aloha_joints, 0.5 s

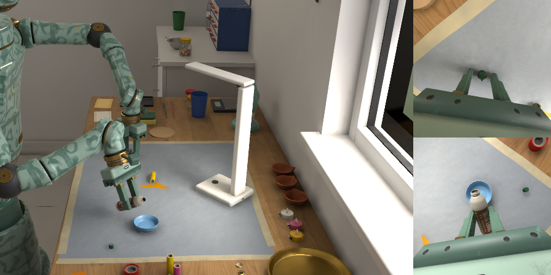R joints 36 42 -21 106 73 -126 -73, 533 -382 65, 29 -24 -93, -64 -77 -1, 29. L joints 105 7 -127 80 119 -65 131, 522 47 13, -1 1 -100, 71 -70 -1, 40. Torso joints 244. Camera 561 -1708 880, 12 90 -42, 99 -11 5
[1.836, 0.123, -2.211, 1.389, 2.086, -1.141, 2.284, 0.37, 0.633, 0.734, -0.364, 1.856, 1.282, -2.194, -1.279, 0.26, 0.244]

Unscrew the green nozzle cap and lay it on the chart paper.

[1.864, 0.133, -2.202, 1.414, 2.103, -1.158, 2.294, 0.46, 0.760, 0.706, -0.375, 1.608, 1.624, -2.333, -1.279, 0.21, 0.244]
